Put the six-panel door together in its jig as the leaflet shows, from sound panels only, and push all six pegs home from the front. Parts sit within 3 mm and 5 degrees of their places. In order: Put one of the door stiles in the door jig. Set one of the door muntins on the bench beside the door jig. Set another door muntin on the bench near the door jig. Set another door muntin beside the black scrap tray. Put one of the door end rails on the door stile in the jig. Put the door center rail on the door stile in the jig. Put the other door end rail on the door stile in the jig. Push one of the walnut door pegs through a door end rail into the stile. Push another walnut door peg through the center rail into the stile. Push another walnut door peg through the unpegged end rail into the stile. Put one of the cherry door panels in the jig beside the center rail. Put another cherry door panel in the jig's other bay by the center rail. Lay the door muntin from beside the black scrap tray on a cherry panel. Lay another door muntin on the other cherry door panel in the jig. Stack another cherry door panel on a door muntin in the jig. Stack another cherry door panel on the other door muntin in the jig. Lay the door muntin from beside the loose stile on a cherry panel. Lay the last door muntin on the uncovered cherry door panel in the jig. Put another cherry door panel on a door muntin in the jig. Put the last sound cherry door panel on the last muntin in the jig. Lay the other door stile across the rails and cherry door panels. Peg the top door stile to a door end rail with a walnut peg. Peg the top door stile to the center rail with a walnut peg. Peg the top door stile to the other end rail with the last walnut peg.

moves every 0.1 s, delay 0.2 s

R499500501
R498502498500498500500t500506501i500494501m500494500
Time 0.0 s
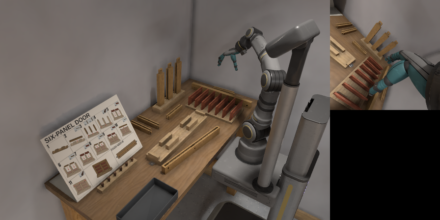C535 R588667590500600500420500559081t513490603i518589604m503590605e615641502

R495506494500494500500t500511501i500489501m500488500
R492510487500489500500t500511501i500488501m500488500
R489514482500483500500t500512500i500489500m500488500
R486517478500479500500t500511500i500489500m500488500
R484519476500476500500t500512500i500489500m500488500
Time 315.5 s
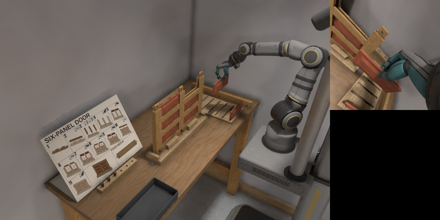C535 R579680581499600500418499558004t513530605i517547605m504546605e654620511

R461446465500499501500
R456450465500499501500
R451456466
R444464470499499501500
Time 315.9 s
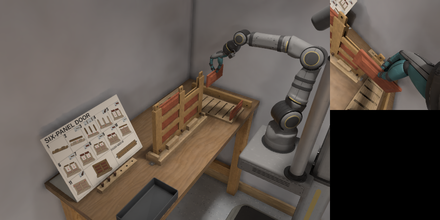C535 R566661569498600500418499557004t513530605i517547605m504546605e651619508

R440474475499499501500
R442484483
R448493490500499501500
R462501496
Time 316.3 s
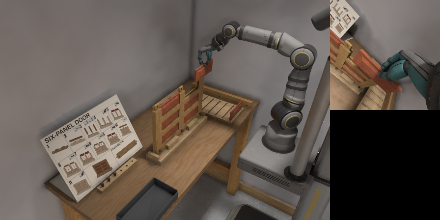C535 R549649560497600499417498556004t513530605i517547605m504546605e640617506

R476506499
R488506501
R495503501
hold
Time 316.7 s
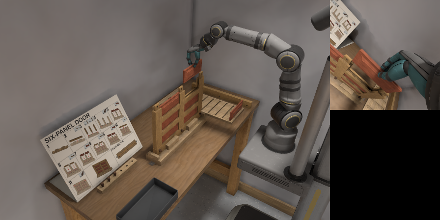C535 R537650558497600499417498556004t513530605i517547605m504546605e626617504

hold
hold
R501506502
R501512502499499501500
R501518502
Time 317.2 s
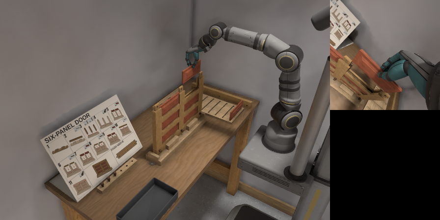C535 R536650558497600499417498556004t513530605i517547605m504546605e625617504

R501521502
R501521501500500500500
R500519501
R500516501
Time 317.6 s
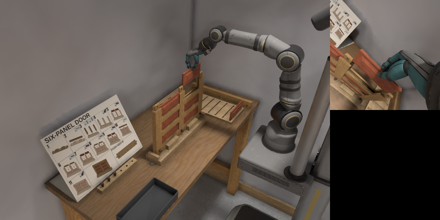C535 R536655559496600499417497555004t513530605i517547605m504546605e626617504

R500514501
hold
hold
hold
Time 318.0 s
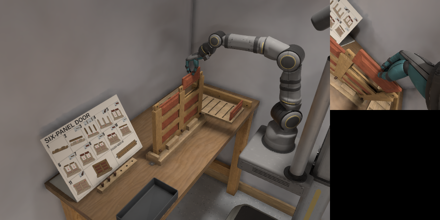C535 R536660559496600499417498555004t513530605i517547605m504546605e627617504

hold
hold
R500511501
R500521501
R500529501
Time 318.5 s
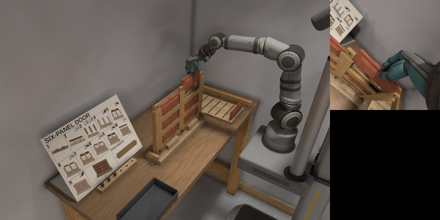C535 R536662559496600499417497555004t513530605i517547605m504546605e627617504

R500530501
R501526501
R501521501
R500514501
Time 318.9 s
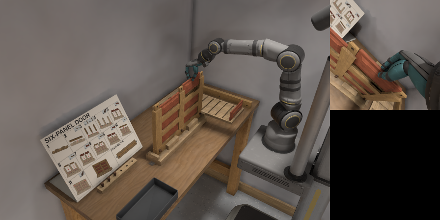C535 R536669559496600499417497555004t513530605i517547605m504546605e626617504

R500508500
R500503500
hold
hold
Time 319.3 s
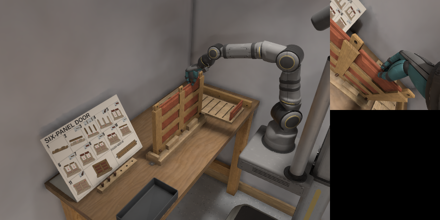C535 R537675559496600499417497555004t513530605i517547605m504546605e626617504

hold
Rt500501500i501500500m500501500
R500498501t500501500i500500501m500500501
R500492501t500499500i500501500m500501500
R500484502t500498500i499501500m500501500
R503480506500502500500t500498500i500502499m500502499
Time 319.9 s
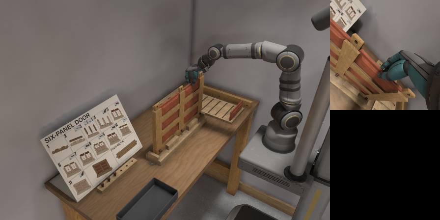C535 R537674559496600499417497555006t513529605i518548606m504547606e626617504

R508478513500505500500t500497500i500503500m500503500
R516476523500510500500t500493500i500509500m500509500
R524474534500514500500t500488499i500513499m500513500
R532476544500518499500t500490499i500511499m500512500
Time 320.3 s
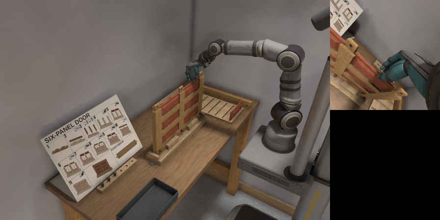C535 R537670560496600499418498557009t513527605i517549606m504549605e627617504

R539482552500521499500
R542493555500524499500t500498500
R543504556500525499500
R541516554500525499500
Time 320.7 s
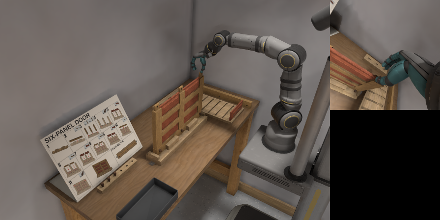C535 R548662574496600499431498572033t512516604i517562605m504562605e628617505

R539525552500526499500e479504502
R536533549500526499500
R533537546500526499500
R531540544500526499500
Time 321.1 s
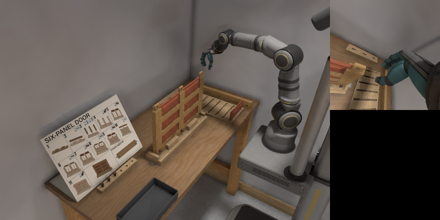C535 R561667590497600499453499588034t512516605i517562605m504563605e625617506

R530543542500526499500
R528545540500526500500
R527547540500526500500
R526549539500526499500
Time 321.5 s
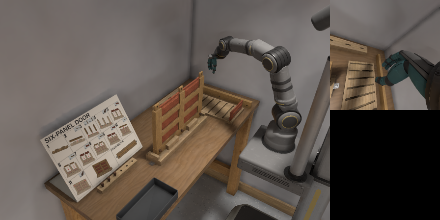C535 R570679604498600500479500598034t512516605i517562605m504563605e614620508

R525550539500525499500
R525551539501525499500
R525553539501526499500
R525555540500526499500
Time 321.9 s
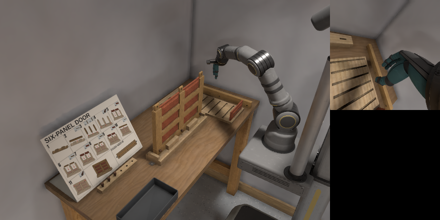C535 R578694616499600500506501600034t512516605i517562605m504563605e602628515

R524557540500525499500
R523557541500524500500
R522556540501523500500
R520550536500520500500
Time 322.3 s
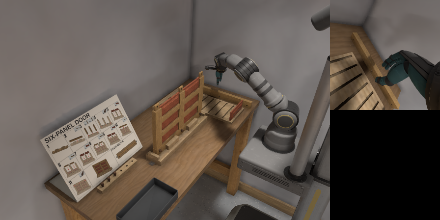C535 R586711628500600500533500594034t512516605i517562605m504563605e592641526

R516543530500516500500
R512533521500510500500
R507525513501506500500
R504515506
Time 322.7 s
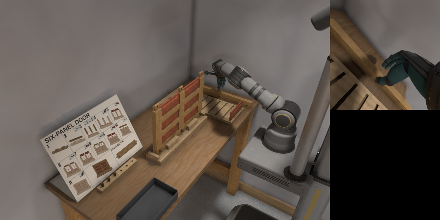C535 R592726639500600499553501585034t512516605i517562605m504563605e590657539

hold
hold
hold
hold
